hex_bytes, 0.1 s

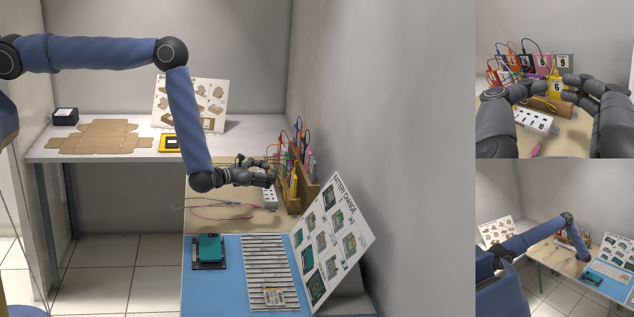R 148 817 1692, 88 7 47, 45 15 -88, 20, tips 0 -22 159, 15 21 160, -15 21 160. Base. Camera 1012, 1 42 91, 100 -3 0

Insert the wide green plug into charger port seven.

7C679B7637E07CF9C3DD9800800800800800800800800800800800800
